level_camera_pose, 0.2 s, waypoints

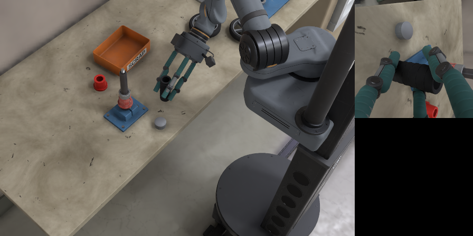R 10 1210 941, -49 59 -64, 7 -70 -71, 46. Base. Camera 2064, 3 82 57, 100 -4 0
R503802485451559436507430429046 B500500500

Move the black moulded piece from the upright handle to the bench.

R503808485451560437507430429035
